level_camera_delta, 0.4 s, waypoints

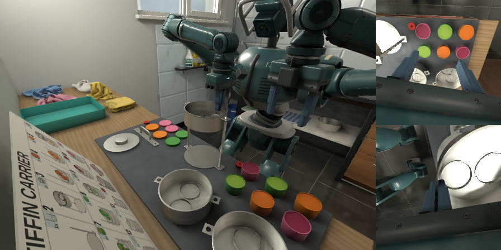R 115 237 593, 0 100 0, -74 0 -67, 3. L 241 175 391, 1 100 0, 51 0 -86, 71. Base. Camera 433, 1 47 88, 100 -1 0

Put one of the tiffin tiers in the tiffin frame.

R500546500500500500497 L472619448500484500500 B500500500
